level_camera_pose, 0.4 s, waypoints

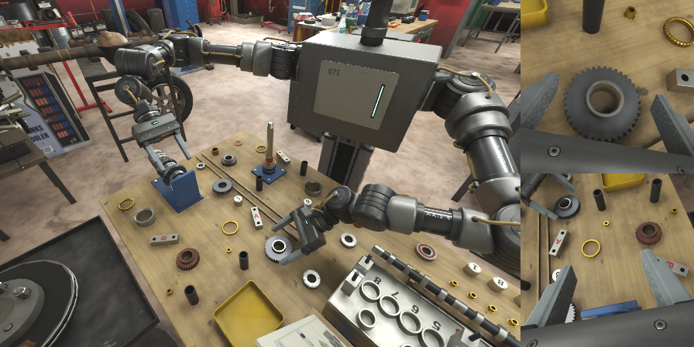R -229 403 501, 51 66 -56, -74 0 -67, 67. L 57 588 364, -74 66 -12, -16 0 99, 95. Base. Camera 618, 0 67 75, 100 0 0
R443601375551566444426500433067 L514647341426566488484500599095 B500500500

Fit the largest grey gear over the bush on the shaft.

R443601375551566444426500432067 L514650341426566488484500599095
